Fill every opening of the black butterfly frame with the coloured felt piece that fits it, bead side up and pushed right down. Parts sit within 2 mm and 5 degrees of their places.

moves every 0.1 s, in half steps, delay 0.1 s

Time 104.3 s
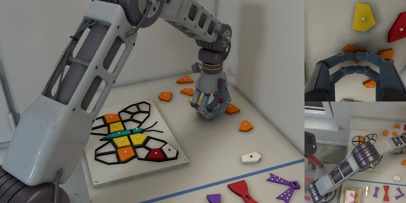C532 R539660492500600500584500554000t518492631i518507631m482505630r482493630e490549427

R407474449500482500500
R396492444500478500500
R395500441500476500500
R395500441499474502500
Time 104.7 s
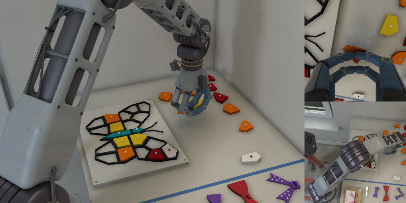C532 R522654482500600500578499563000t518492631i518507631m482505630r482493630e479537418

R395500441499474502500
R394500443499474502500
R392500442500476500500
R394500443500476500500
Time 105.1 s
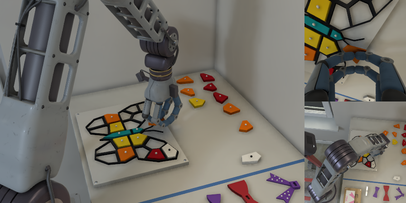C532 R501654471500600500565499576000t518492631i518507631m482505630r482493630e467528409

R395498441499474502500
R399502446497478501500
R405508448497484501500
R424516459499490502500
